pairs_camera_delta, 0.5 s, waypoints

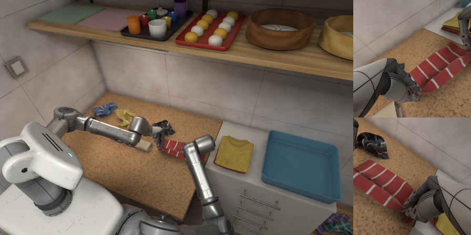R 112 207 1139, -12 78 62, 27 -57 77, 0, tips 17 42 135, 26 55 135, 7 54 136, -11 47 60. L -89 154 1192, 11 83 54, -50 52 -70, 0, tips 16 -38 137, 26 -54 136, 6 -53 136, -11 -46 60. Base. Camera 1806, -5 -72 -69

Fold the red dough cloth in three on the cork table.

R: position x=+10 y=-16 z=+13 rotation rx=-5.8 ry=-1.0 rz=+4.6 thumb thumb_x=+2 thumb_y=+21 thumb_z=-8 index index_x=-3 index_y=-8 index_z=-3 middle middle_x=-2 middle_y=-8 middle_z=-4 ring ring_x=+0 ring_y=-1 ring_z=+0 | L: position x=+10 y=-25 z=+20 rotation rx=-7.5 ry=-0.7 rz=+0.8 thumb thumb_x=+4 thumb_y=-27 thumb_z=-9 index index_x=-3 index_y=+9 index_z=-3 middle middle_x=+0 middle_y=+10 middle_z=-5 ring ring_x=+0 ring_y=+0 ring_z=+0 | base forward=+0 left=+0 turn_left=+0.0
